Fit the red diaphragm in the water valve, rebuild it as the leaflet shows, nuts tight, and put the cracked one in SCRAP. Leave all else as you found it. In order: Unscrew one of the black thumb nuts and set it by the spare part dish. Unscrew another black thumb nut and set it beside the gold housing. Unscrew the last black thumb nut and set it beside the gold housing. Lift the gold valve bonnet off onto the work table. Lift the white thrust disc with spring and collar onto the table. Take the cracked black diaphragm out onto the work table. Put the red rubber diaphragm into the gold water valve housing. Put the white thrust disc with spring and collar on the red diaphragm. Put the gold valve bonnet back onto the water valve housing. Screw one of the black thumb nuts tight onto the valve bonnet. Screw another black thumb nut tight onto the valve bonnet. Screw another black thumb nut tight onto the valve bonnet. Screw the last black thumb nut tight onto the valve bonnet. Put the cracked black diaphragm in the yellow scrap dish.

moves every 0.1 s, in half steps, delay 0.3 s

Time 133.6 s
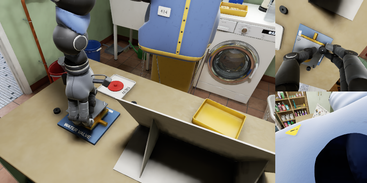C541 R464613351500600500486500401025t500475677i515523678m485523678e402506437

Rt500505500i500501499m500500499
Rt500501499i500496498m500498499
Rt500505498i500491497m500494498
Rt500508496i500487496m500490497
Rt500510496m500490497
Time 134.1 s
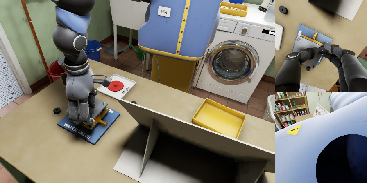C541 R464613351500600500486500401017t500481677i515520679m485520678e402506437

Rt500510496
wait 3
R501496502500472500500
R500496503500432500500
R500496503500408500500e508482501
R500496500500402500500
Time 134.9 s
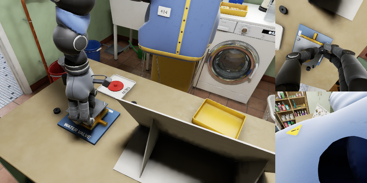C541 R464613351500600500486500401014t500481676i515518678m485518678e402506437

R500496500500402500500
R500496500500402500500e510482500
R500496500498402501500
R503496500498404501500e513478501
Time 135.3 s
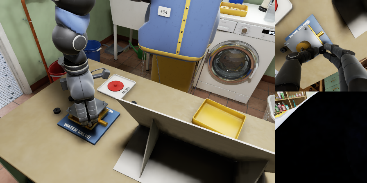C541 R464613351500600500544500410014t500481676i515518678m485518678e404503438

R502496499500404500500
R502496499500404500500e514478500
R503496500500402500500
R504496499500402500500
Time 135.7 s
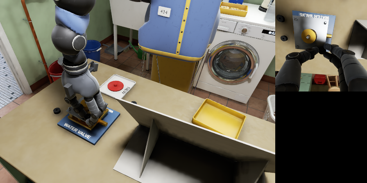C541 R464613350500600499593500463014t500481676i515517678m485518678e406498439

R504496499500402500500e516478498
R504496499500404500500
R506496501500402500500e519476499
R506496501500402500500
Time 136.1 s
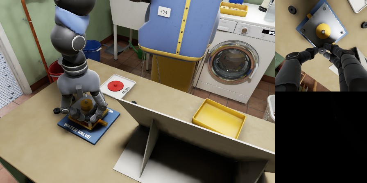C541 R464613350500600500594500535014t500481676i515517678m485518678e409493439

R506496501500402500500e519476499
R506496501499400498500
R505496504499398498500e522474499
R505496504497396500500
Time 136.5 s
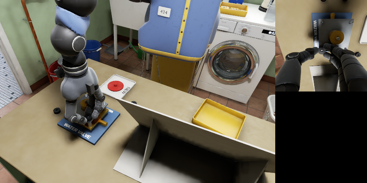C541 R464613349500600500547499588014t500481676i515516678m485517678e413487439

R507496503497396500500
R505496504500400500500e526474499
R505496504500398500500
R505498504499398498500e527472500
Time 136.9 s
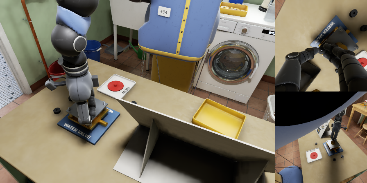C541 R464613349500600500473500596014t500480676i515516678m485517678e418480439

R503498505499400498500
R503496505500398500500
R503496505500398500500
R502496506500400500500e533474501
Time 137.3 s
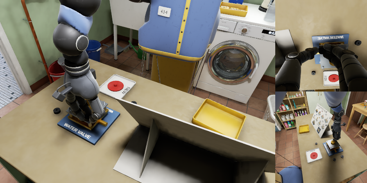C541 R465613350500600501414500551014t500480676i515516678m485517678e424473439

R502496506499400498500
R502494506500418500500
R502490503500458500500e506496498
R502490503500488500500e490508500
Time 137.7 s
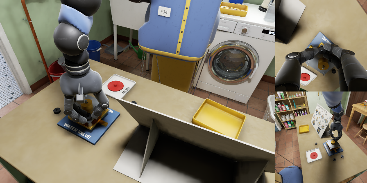C541 R465613350500600500403500477014t500480676i515516678m485517678e432467440

hold
hold
R504496502
Rt500512495i500492497
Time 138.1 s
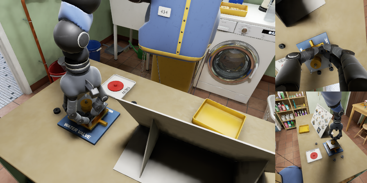C541 R465611350500600500418500443014t500481676i515516678m485517678e434464441

R502494503
R502486503e487510499
R503478500e478514501
R501470502e472518502
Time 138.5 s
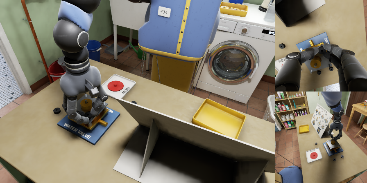C541 R465611350500600500418500443014t500481676i515517678m485517678e434464441

R500468497500508500500t500507498i500494498m500494498e465526503
R499468491500524500500i500493498e456542497
R492474479501540502500t500509497i500492498m500493497e458552486
R480486458501552502500t500511496i500492497m500492497e461568469
